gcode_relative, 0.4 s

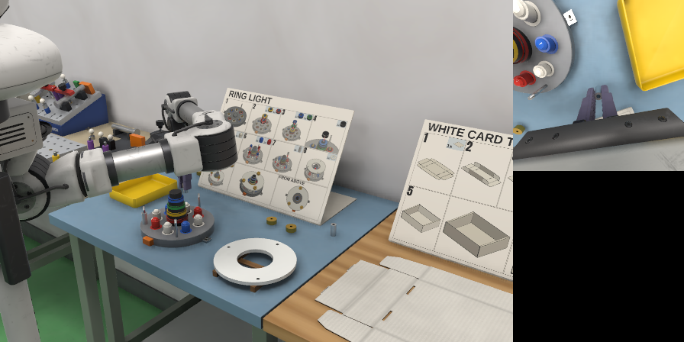R 736 99 55, 0 0 -100, 19 98 0, 12. Base. Camera -219 -927 668, 72 58 -38, 62 -78 -2

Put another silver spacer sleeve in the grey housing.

G91 G1 X-30.3 Y-64.4 Z43.0 A-0.3 B0.0 C8.7 S0.1
